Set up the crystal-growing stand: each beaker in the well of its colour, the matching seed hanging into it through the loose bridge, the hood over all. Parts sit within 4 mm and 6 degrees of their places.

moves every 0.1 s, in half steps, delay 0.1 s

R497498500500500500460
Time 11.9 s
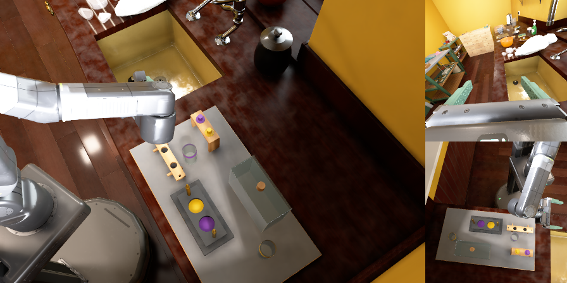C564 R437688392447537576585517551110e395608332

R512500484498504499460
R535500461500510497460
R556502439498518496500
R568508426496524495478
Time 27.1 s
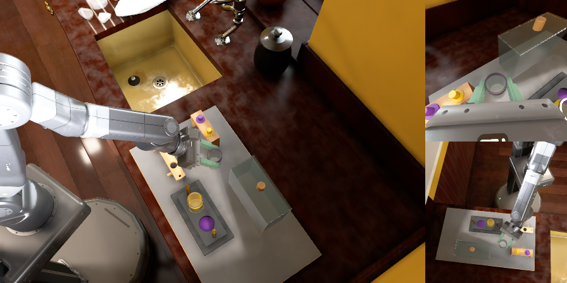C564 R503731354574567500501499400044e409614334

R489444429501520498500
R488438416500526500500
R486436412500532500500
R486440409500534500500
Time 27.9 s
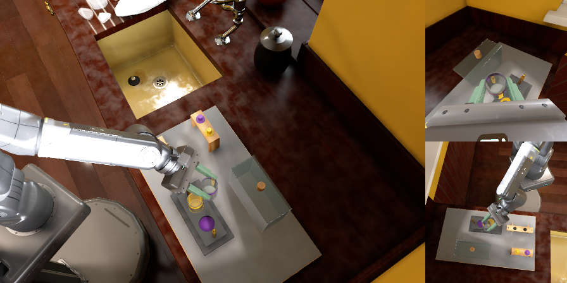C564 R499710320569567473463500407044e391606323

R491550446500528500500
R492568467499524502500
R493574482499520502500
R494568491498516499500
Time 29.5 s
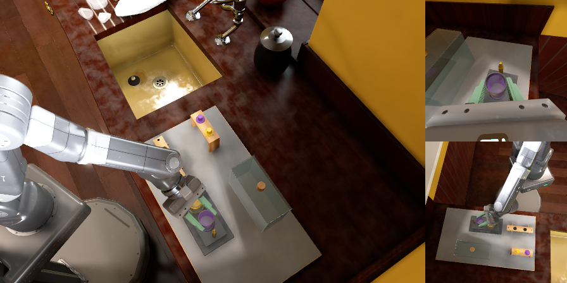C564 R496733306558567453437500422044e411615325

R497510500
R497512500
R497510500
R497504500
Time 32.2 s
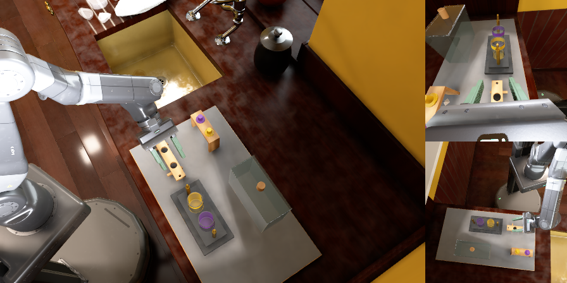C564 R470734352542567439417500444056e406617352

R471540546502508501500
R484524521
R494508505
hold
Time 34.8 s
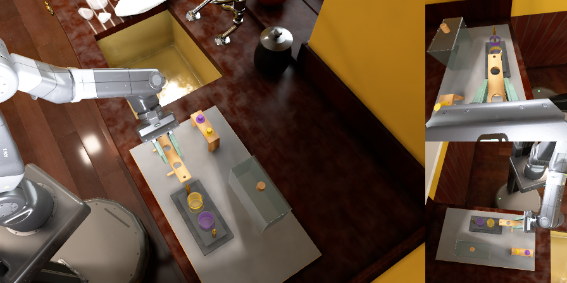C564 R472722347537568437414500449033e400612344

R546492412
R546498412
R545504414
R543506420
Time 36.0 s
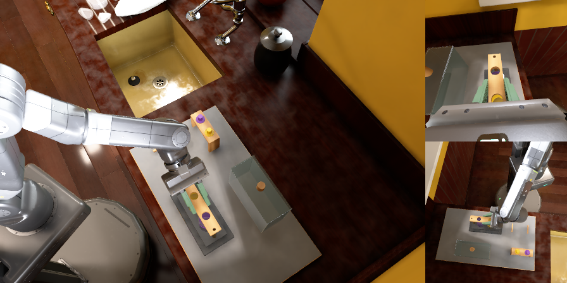C564 R492723313538568437414500449033e408614330

R497508500
R499510502
R499510502
R497510500
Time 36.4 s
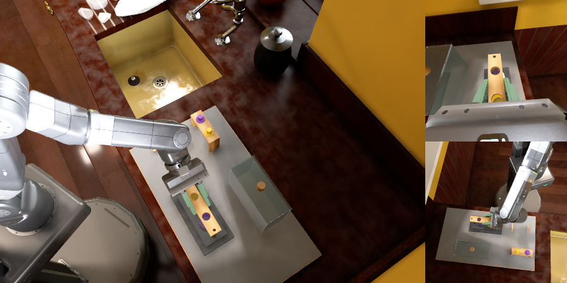C564 R492724313537568437414500449033e409614330

R497510500
R497510500
R497508500
R496510499
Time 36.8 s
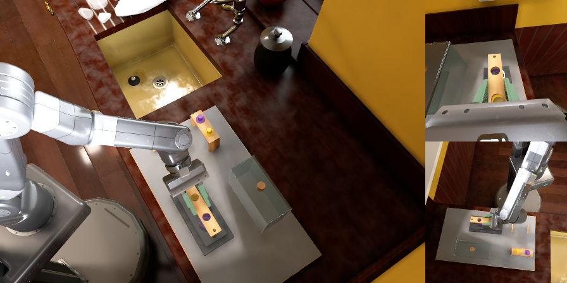C564 R492727313538568437414500449033e411615330

R496510499
R497506500
R497502500500500500513
hold
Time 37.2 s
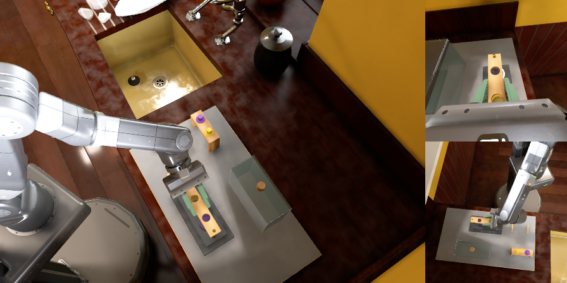C564 R492729313537568437414500449033e412616331

hold
hold
hold
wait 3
R499476502
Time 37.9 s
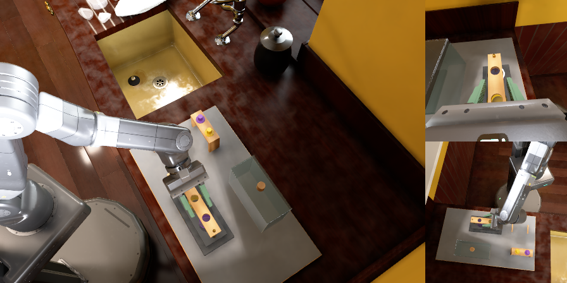C564 R492729313537568437414500449046e413616331

R500454510500498500500
R499456537500492500500
R502472567498486499492
R506484592498480499500
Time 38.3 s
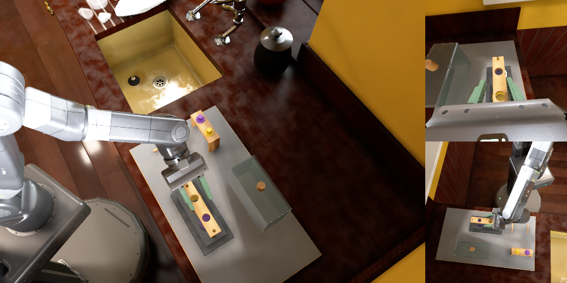C564 R492722318540568439416500445046e408614331

R507490608498476499500
R507492613500472500500
R506496615500470500500
R504498614501470498500
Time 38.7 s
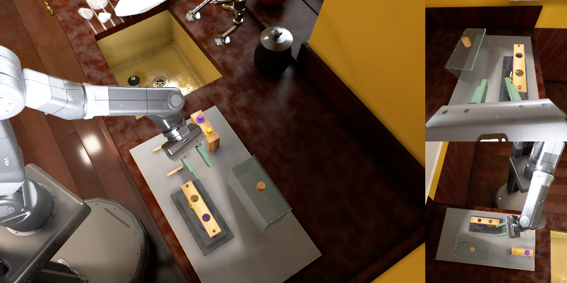C564 R494720338549568445426499433038e406614339

R506500615500470497500
R507504613500472497500
R505508609500474500500
R503514590500480500500
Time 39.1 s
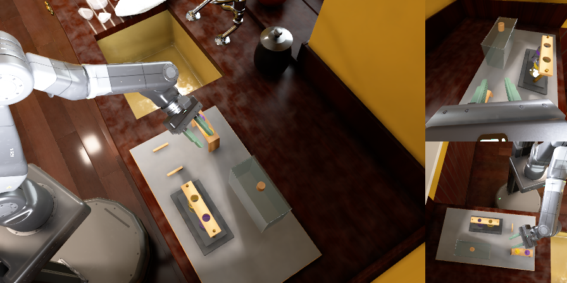C564 R495720363561567457442500419038e405615348

R501516566501486498500
R499512534
hold
R498498499
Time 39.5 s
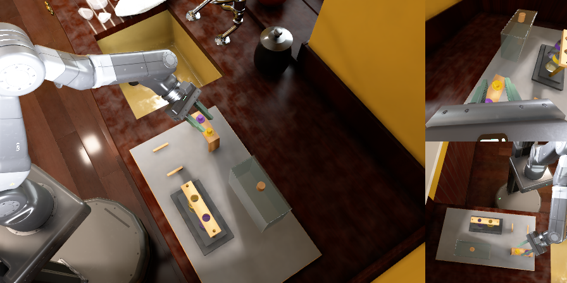C564 R496724378565566463451500413038e407618354

hold
R500502497
R504516495
R509530492
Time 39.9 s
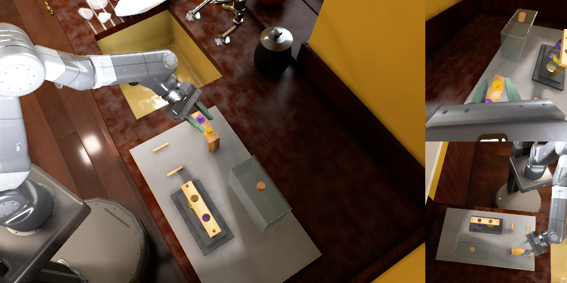C564 R496724377565567464451500413038e407619354

R510532493
R508526493500498500474
R502518497
R500508497
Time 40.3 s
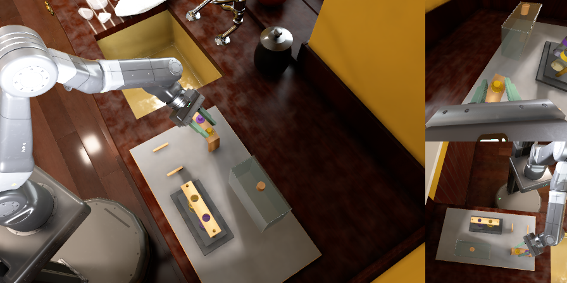C564 R499731376565567464452500412038e411622356

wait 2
R497498500
hold
R497500500500500500495
hold
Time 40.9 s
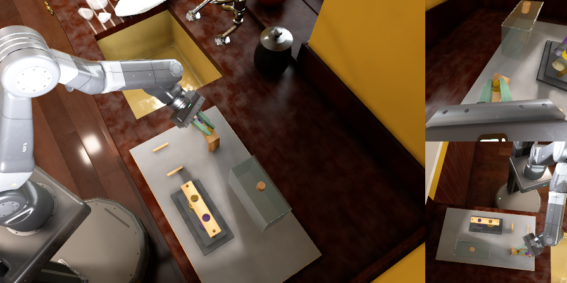C564 R499732376565567464452500412015e412622356

hold
R497472498
R497444498
R497422498
R496420495
R494436475
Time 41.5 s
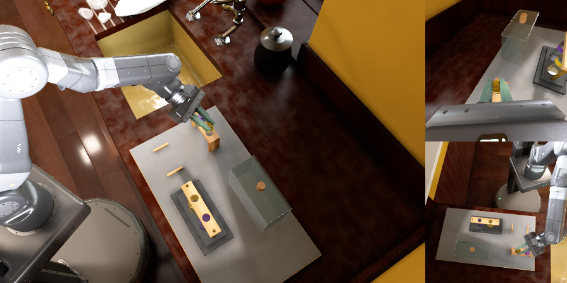C564 R499722376565567464452500412015e407618353

R489458452
R485472424
R481474406
R479478399
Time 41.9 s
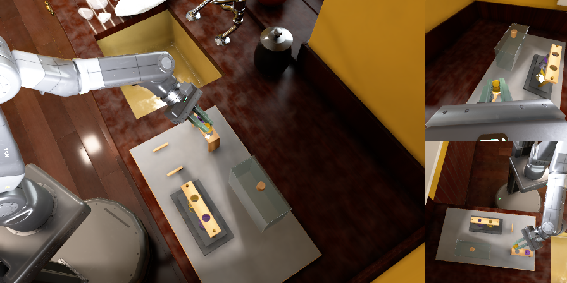C564 R497712367565567464452500412015e400612344

R477480398
R477484398
R477484398
R479488399500502500500
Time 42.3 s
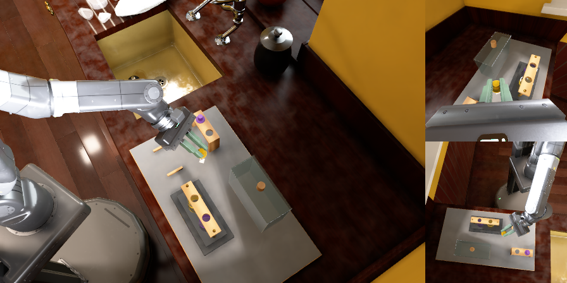C564 R493708347565567464452500412015e391607333

R479492402
R481498418
R487504440
R493504470
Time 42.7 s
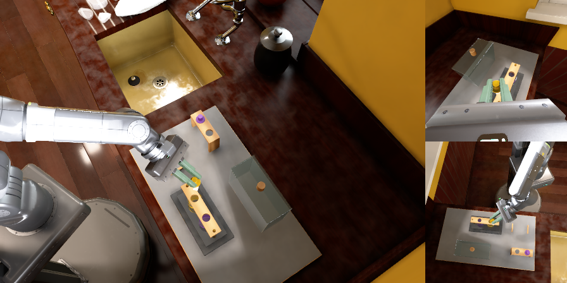C564 R489706324565567464451501413015e384604325

hold
R497498500
hold
hold
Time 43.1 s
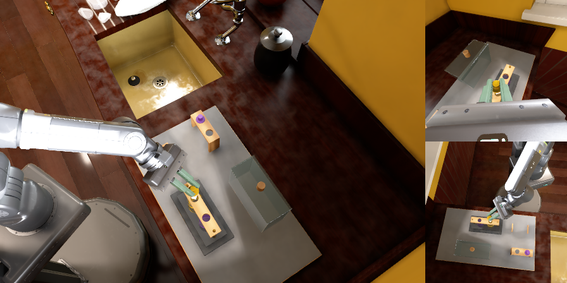C564 R488707320565567464451500413015e383604324

R499502502
R499510502
R499526502
R497542500
R497554500
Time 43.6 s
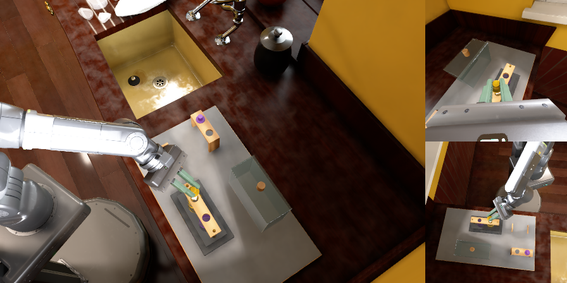C564 R488710320565567464451500413015e385604324

R497556500
R499542502
R499528502
R496518502
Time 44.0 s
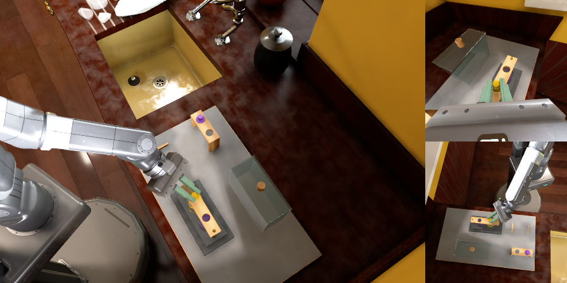C564 R489721320565567464451500413015e394607326

R497512500500500500517
R497504500
hold
hold
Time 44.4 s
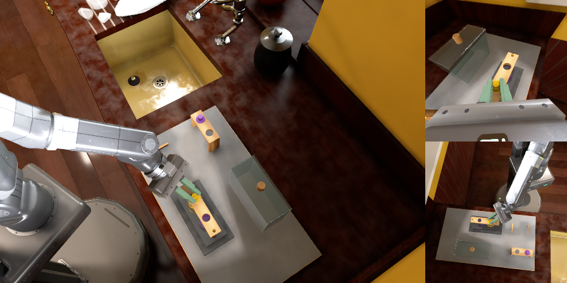C564 R488724320565567464451500413015e396608327

hold
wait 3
R497476500
R498456506498500499506
R497454528
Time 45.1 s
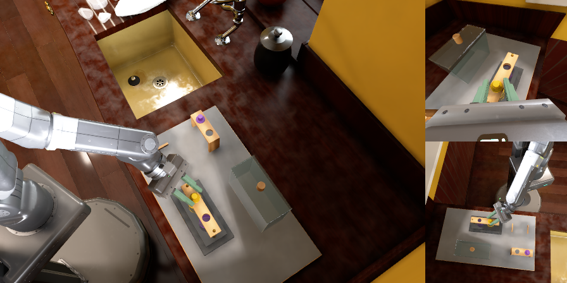C564 R488723320565567464451500413032e395607327

R498466556500502500500
R500480583
R501494598500502500500
R501502606500504500500
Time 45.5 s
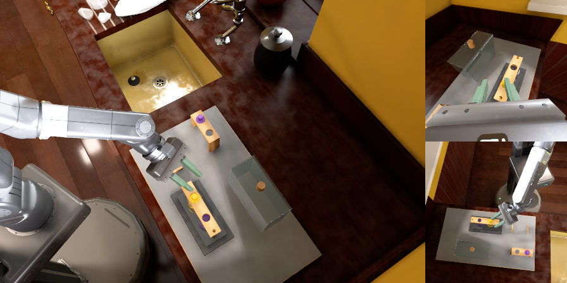C564 R488715331565567463450500413038e391606329

R501506606500504500500
R501510606500504500500
R499512604500504500500
R499514604501504498500
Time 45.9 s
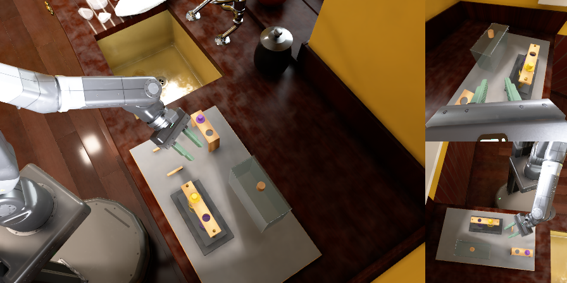C564 R489716354563567461448500415038e396609340

R499514604501504498500
R500516603
R498518599500502500500
R499522582500502500500
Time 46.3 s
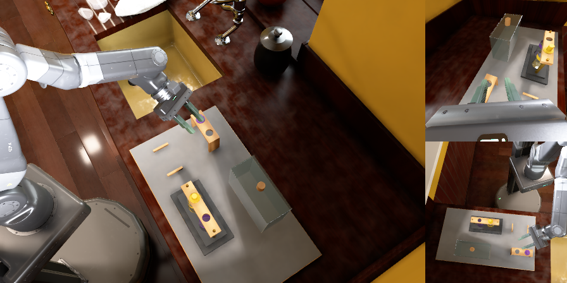C564 R489719376563566459445500416038e402615353

R498522559500502500500
R498514529
R498504509
hold
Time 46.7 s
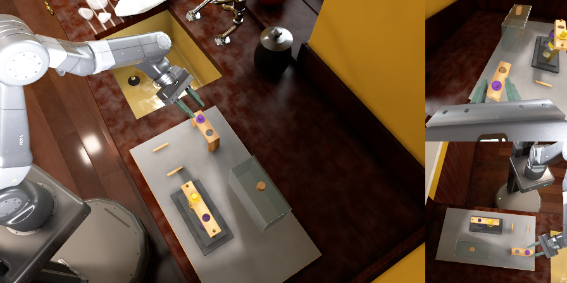C564 R489724389562566458444499417038e406621362

hold
hold
R505514494
R510530490
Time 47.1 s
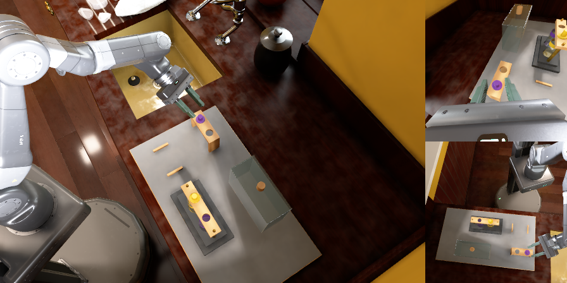C564 R489724390562566458444500417038e406621362

R512536491
R508528493501500498474
R504516495
R500506497
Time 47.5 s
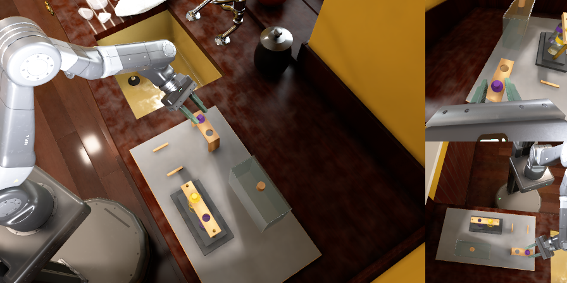C564 R491731388562566458444500417038e410624364

hold
hold
R497500500500500500495
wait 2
R497472498
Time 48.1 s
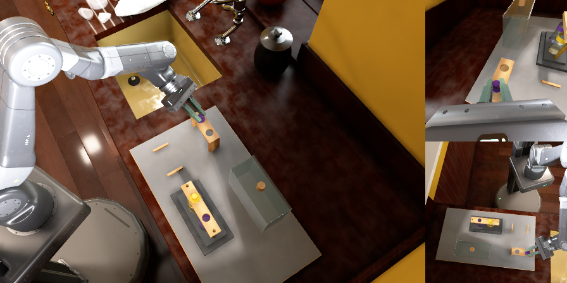C564 R491732388562566458444500417015e410625364

R497444498
R497422498
R499420494
R502438471
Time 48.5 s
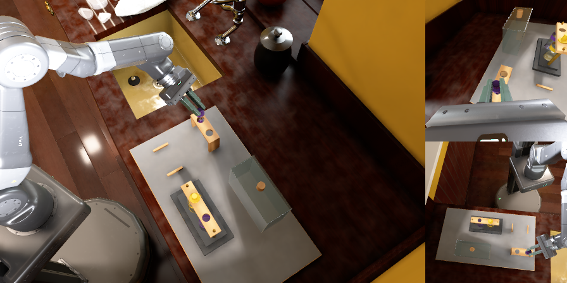C564 R491720388562566458444500417015e406620361

R502462444
R503476417
R503478400
R503482392
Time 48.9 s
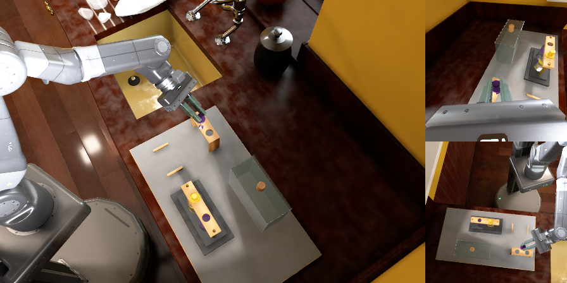C564 R492712377562566458444500417015e401615352

R503484392
R504486395
R502486394
R503486392
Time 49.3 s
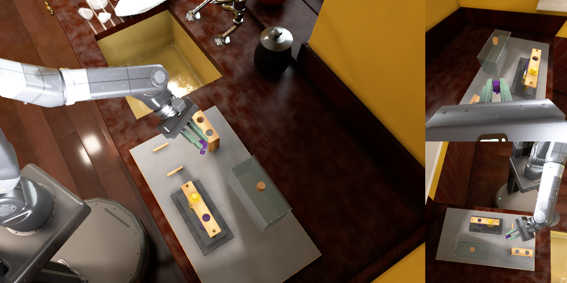C564 R494709352562566459444500417015e396609339

R503486392
R503488392
R503490392498502499500
R504492395
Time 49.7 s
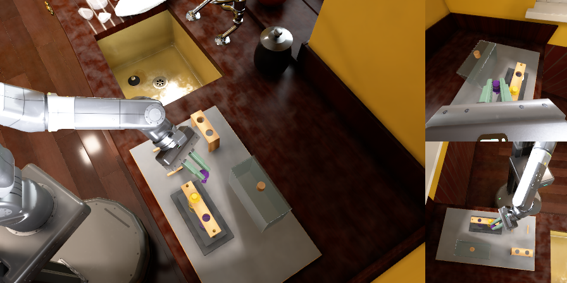C564 R495706328562566459444500417015e391606329

R503496400
R503500417
R500504440
R498504469500500500500
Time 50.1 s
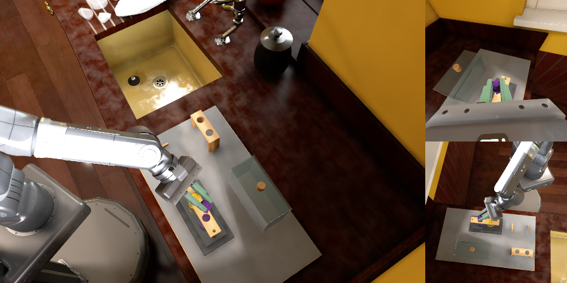C564 R496706309562566458444500417015e390606322

hold
hold
hold
hold
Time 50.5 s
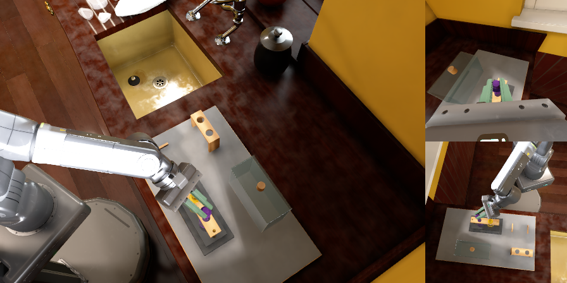C564 R496707306562566458444500417015e390606321

hold
R499502502
R498510503
R498526503
R497542500
R499554502
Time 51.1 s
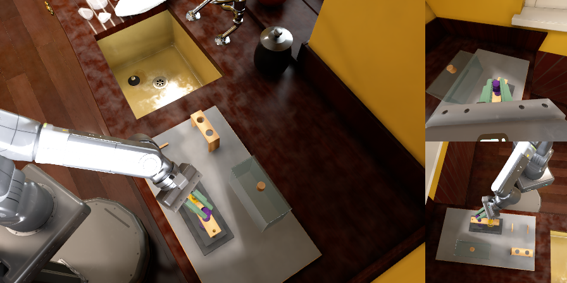C564 R496710306562566458444500417015e392606321

R499554502
R496542502
R496528502
R497516500
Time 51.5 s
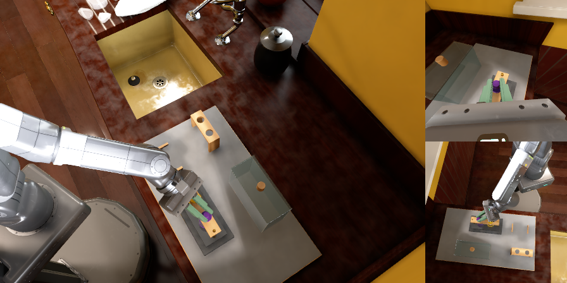C564 R496721306562566458444500417015e400609322

R498512499500500500517
R497506500
hold
hold
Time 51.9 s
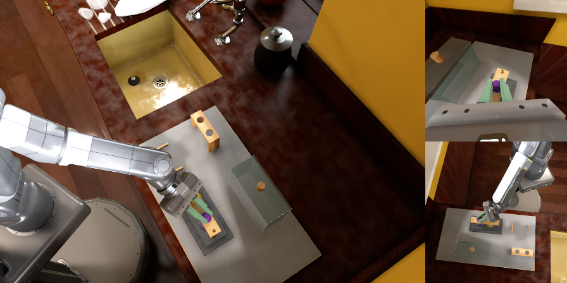C564 R496724306562566458444500417015e402610323

hold
hold
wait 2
R500474500
R506452505500500500514
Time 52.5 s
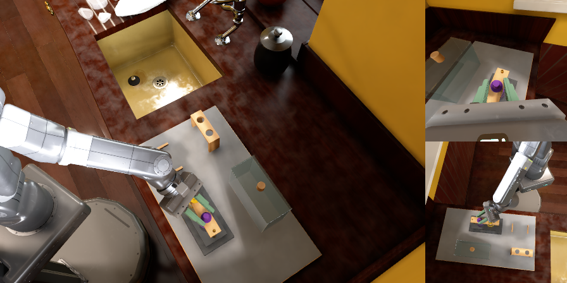C564 R496724306562566458444500417032e402610323

R528450519
R556464535
R581474549
R591478556498498499500
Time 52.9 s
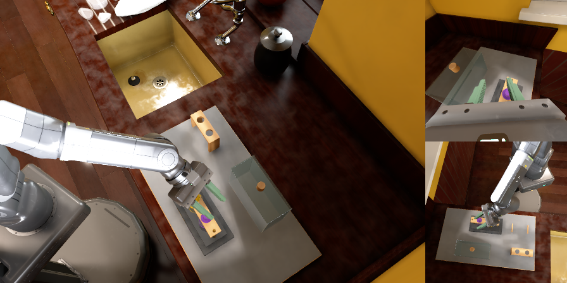C564 R505714311562566458444500417046e400609323

R594480558
R592482557
R578490549
R561498539
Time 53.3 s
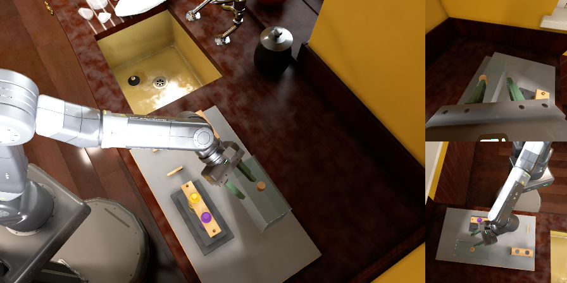C564 R525710324562566458444500417046e413616328

R533500520
R508498506
R496496499
hold
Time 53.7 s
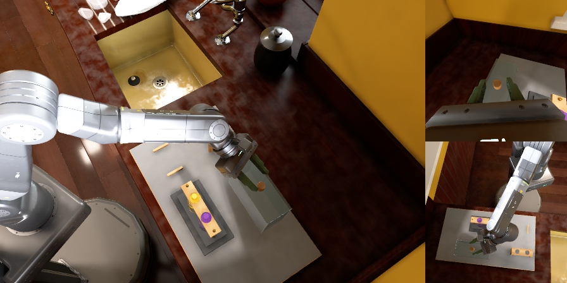C564 R532711327562566458444500417046e419620330

R498502499
R504516495
R509532492
R509536492
